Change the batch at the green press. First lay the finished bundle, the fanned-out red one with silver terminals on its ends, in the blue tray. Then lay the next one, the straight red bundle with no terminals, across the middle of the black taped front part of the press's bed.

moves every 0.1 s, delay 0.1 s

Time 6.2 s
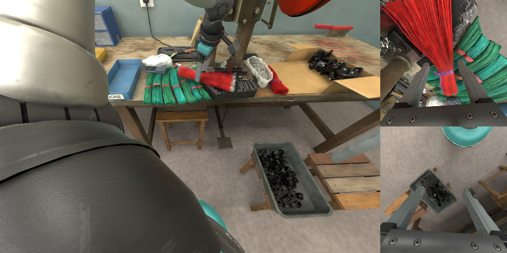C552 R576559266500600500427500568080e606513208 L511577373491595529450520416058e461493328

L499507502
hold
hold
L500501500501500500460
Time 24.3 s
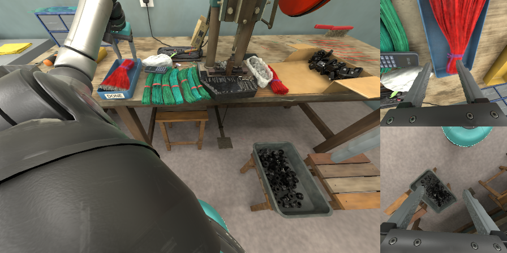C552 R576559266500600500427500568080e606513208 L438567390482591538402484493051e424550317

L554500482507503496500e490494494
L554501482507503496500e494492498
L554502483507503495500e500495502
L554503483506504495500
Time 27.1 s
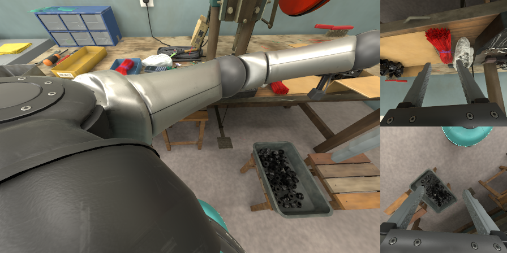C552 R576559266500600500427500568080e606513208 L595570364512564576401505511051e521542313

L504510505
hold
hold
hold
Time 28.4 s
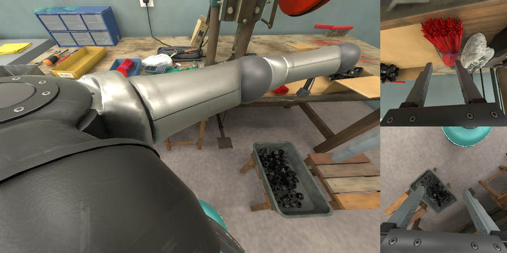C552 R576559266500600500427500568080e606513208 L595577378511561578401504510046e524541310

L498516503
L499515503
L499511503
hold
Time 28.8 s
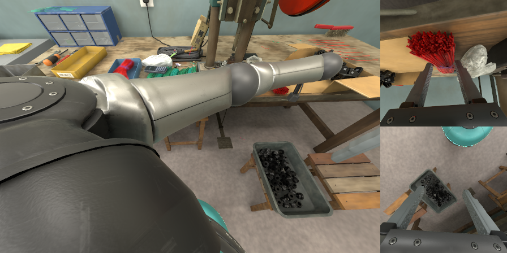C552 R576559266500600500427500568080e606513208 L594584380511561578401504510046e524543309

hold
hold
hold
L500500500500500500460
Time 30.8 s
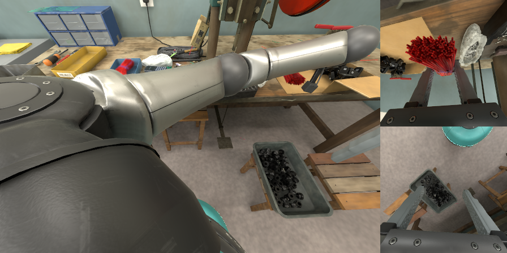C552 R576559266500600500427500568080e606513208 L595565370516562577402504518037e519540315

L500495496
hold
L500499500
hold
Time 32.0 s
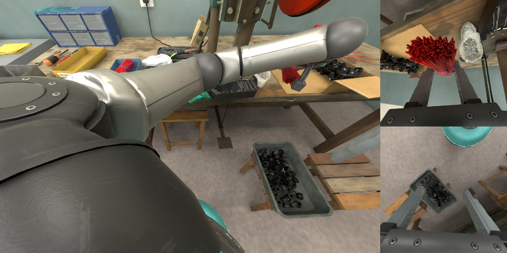C552 R576559266500600500427500568080e606513208 L590563365536562570410504542037e504545326

L484498491500519500500
L484498491500519500500
L482498492500519500500
L481499492500519500500
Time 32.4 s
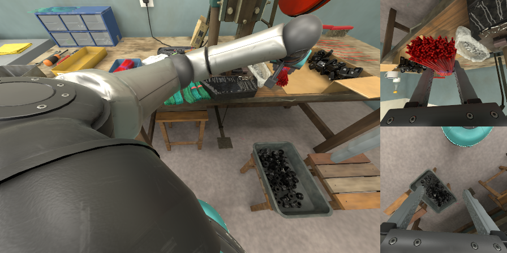C552 R576559266500600500427500568080e606513208 L582563361554562557425504566037e487548332

L481499492500519500500
L479499493499519500500
L476499495499519500500
L474501496500519500500
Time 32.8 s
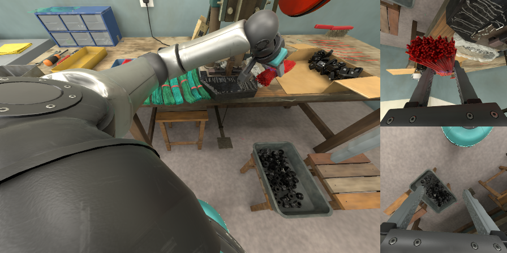C552 R576559266500600500427500568080e606513208 L573563358568563538447505585037e469548334

L472501497500519500500
L468502500500519500500
L463503503500519499500
L461507505500519499500
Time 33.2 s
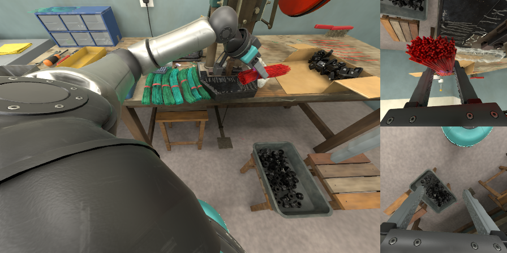C552 R576559266500600500427500568080e606513208 L560565358576563518474505596037e451545333

L461510506500519500500
L465514506500517500500
L472518504500514499500
L482519502500510500500
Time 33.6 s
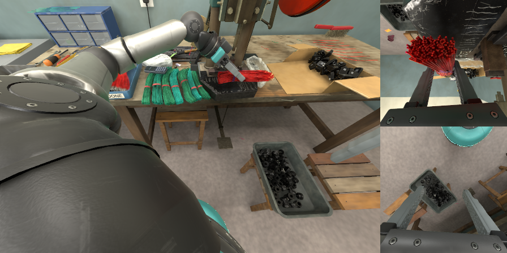C552 R576559266500600500427500568080e606513208 L545571360578563498498505600037e440544329

L490517501500506500500
L496513499500503500500
L498510499
hold
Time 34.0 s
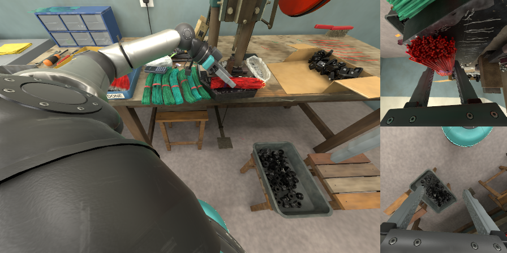C552 R576559266500600500427500568080e606513208 L542576361578562494504505600037e439545328

L499505500
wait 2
L499504500499500501519
L500501500500500500500
L499496499
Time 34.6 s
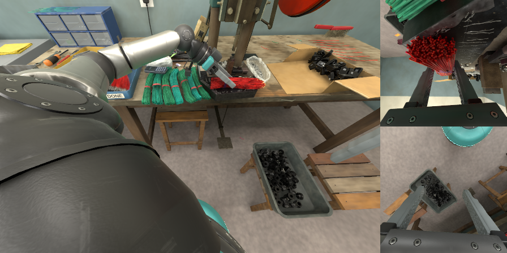C552 R576559266500600500427500568080e606513208 L542577361578562494504505600047e438545328

L498487498e497491501
L495478496
L492472492
L489466485
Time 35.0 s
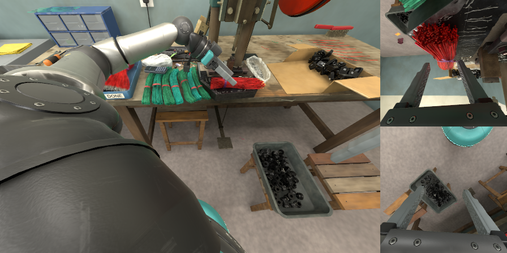C552 R576559266500600500427500568080e606513208 L540568359578562494504505600056e436541328

L486466478
L486472474
L487480474
L491488480
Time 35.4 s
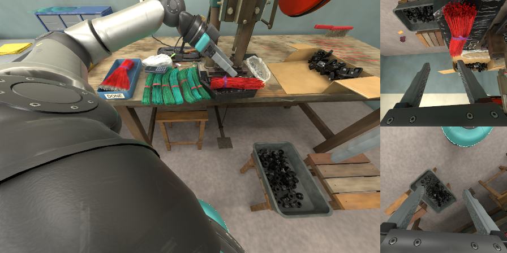C552 R576559266500600500427500568080e606513208 L534556349578562495503504600056e428533324

L494493486
L497497493
hold
hold
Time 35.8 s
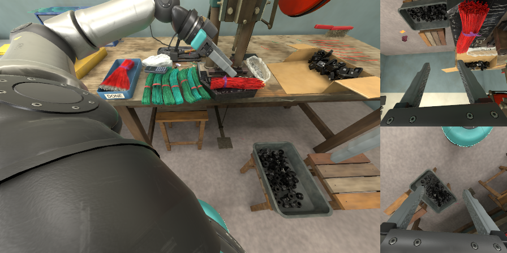C552 R576559266500600500427500568080e606513208 L533554345578562494504505600056e425531323

hold
hold
hold
hold
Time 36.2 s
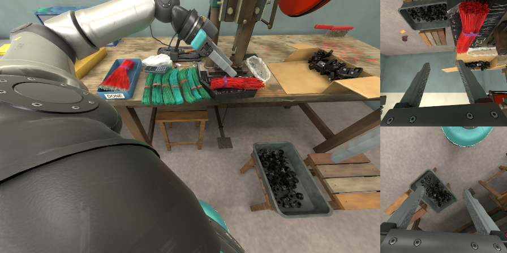C552 R576559266500600500427500568080e606513208 L533554345578562494504505600056e425531323

hold
hold
hold
hold
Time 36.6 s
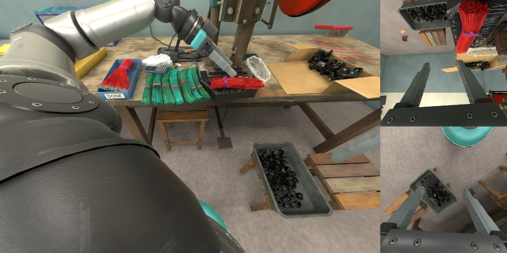C552 R576559266500600500427500568080e606513208 L533554345578562494504505600056e425531323

done
